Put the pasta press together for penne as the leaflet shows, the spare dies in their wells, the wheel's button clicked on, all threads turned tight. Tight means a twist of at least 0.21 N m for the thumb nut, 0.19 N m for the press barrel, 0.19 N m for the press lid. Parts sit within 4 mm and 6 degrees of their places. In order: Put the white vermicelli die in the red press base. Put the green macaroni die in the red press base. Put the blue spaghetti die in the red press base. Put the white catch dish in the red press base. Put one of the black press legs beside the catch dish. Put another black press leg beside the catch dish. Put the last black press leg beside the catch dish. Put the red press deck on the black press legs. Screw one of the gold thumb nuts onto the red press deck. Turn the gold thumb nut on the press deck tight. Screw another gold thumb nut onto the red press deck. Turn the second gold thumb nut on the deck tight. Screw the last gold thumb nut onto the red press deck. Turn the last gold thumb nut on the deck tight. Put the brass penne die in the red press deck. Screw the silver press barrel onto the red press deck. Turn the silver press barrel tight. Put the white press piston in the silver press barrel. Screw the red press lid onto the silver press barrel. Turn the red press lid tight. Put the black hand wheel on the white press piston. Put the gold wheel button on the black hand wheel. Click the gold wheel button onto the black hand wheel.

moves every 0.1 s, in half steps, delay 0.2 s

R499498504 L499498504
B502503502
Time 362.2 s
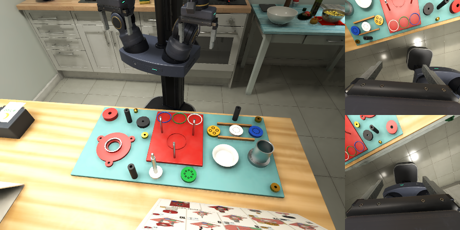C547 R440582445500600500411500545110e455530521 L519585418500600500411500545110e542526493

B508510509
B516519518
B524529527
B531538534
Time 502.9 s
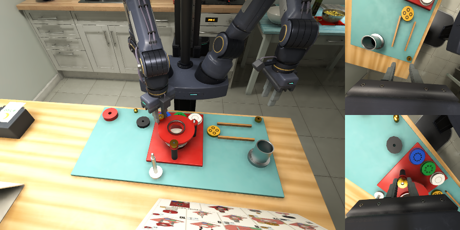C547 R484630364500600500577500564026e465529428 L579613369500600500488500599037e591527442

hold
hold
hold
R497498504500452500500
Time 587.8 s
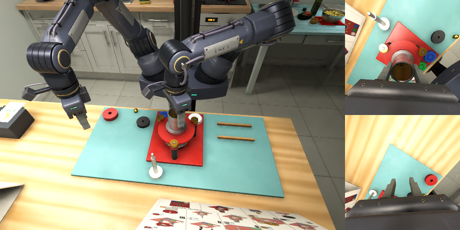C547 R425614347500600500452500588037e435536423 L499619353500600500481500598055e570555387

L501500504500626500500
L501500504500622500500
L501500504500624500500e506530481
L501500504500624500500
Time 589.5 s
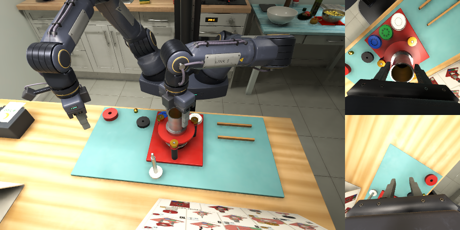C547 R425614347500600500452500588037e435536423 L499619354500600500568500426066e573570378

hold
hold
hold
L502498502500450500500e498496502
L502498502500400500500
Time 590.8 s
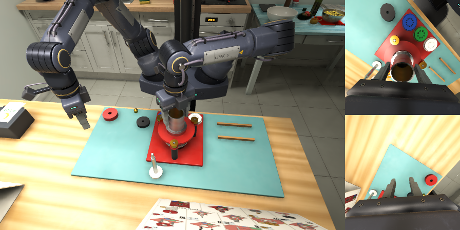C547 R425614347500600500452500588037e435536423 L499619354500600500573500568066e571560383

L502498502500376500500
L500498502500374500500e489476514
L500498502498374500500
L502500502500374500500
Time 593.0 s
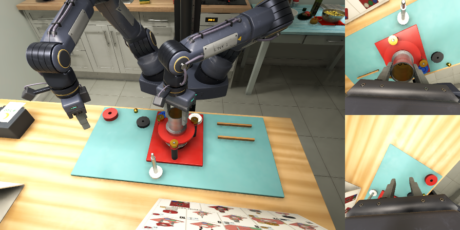C547 R425614347500600500452500588037e435536423 L499619353500600500432500573055e568552388

L500500502500624500500
L502500502500626500500e508530479
L502498502502622500500
L502498502502622500500
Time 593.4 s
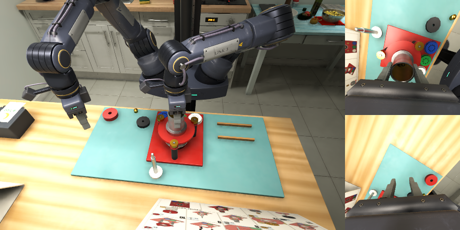C547 R425614347500600500452500588037e435537423 L499619353500600500503500600055e570556386

L501498504502624500500e504532480
L501498504500624500500
L501498504500624500500
L501498504500626498500e499530484
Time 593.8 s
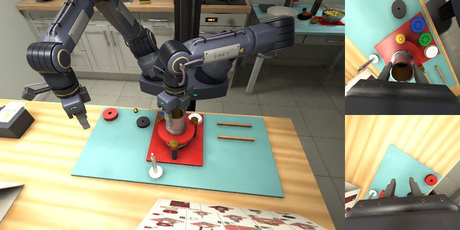C547 R425614347500600500452500588037e435537423 L499619353500600500579500561055e572562382

L501498504500620498500
L501498504500608498500
L502498502500594498500e496522489
L502498502500570498500
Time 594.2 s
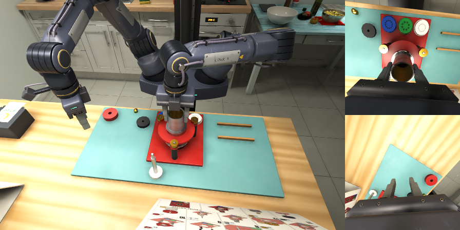C547 R425614347500600500452500588037e435536423 L499619353500600500595500469055e573568379

L502498502500550498500
L502498502500528498500
L502498502500512498500
hold
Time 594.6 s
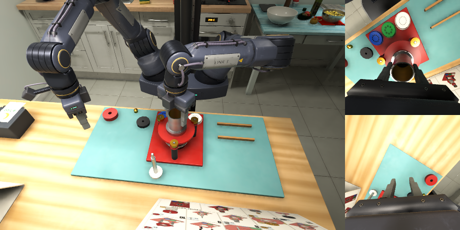C547 R425614347500600500452500588037e435537423 L499619353500600500572500430055e573571377

hold
L502498502500502498511
hold
hold
hold
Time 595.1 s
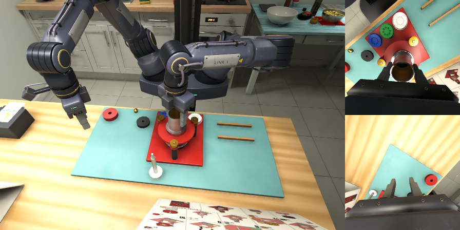C547 R425614347500600500452500588037e435537423 L499619353500600500570500429055e573571377

hold
hold
L502486502500490500500
L502472502500478502500
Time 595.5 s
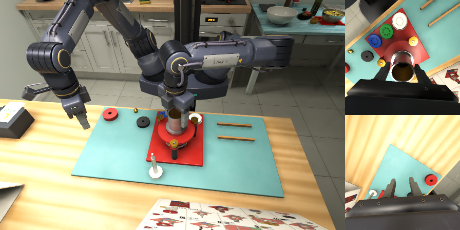C547 R425614347500600500452500588037e435537423 L499619353500600500570500428066e572571377

L502454502500468502500
L500444500500464500500
L491448486500464498500e471482504
L480460468500464500500e456482504
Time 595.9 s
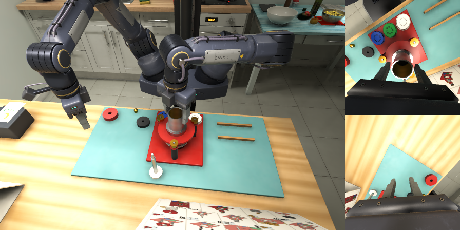C547 R425614347500600500452500588037e435537423 L499613353500600500581500441066e571566380

L471480451500464500500e446486504
L468492445498462500464
L466506444498464500500
L466510442498464500500
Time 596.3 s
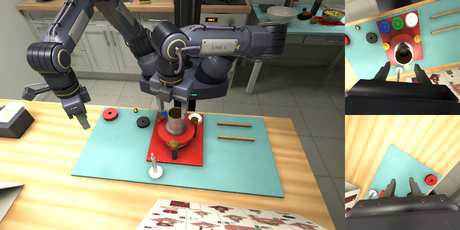C547 R425614347500600500452500588037e435536423 L494606346500600501593500464066e561563380

L468514443500464500500
L468518443500462500500
L468522445498464502500
L469524449498464502500
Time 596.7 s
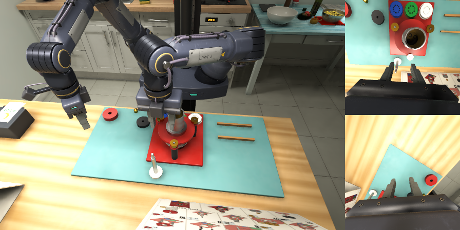C547 R425614347500600500452500588037e435536423 L488608335500600501599500487038e550566379

L477526461498464500500
L485528473498464500500
L493524484498468500500
L499520496498472500500
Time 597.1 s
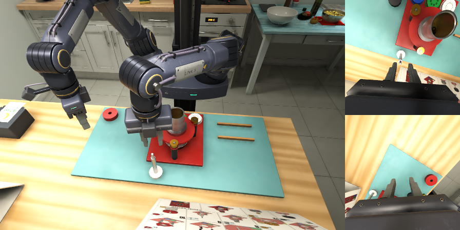C547 R425614347500600500452500588037e435536423 L481614323500600501599500517030e530575380

L502510502500482500500
L506504503500490500500
L504502503
hold
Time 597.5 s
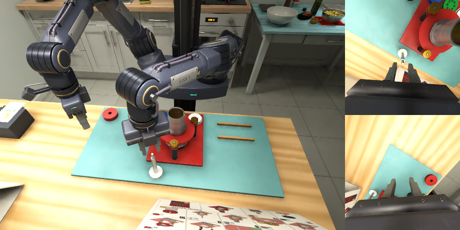C547 R425614347500600500452500588037e435536423 L480617322500600500594500534030e530576380

hold
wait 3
L503498505
L505498505
hold
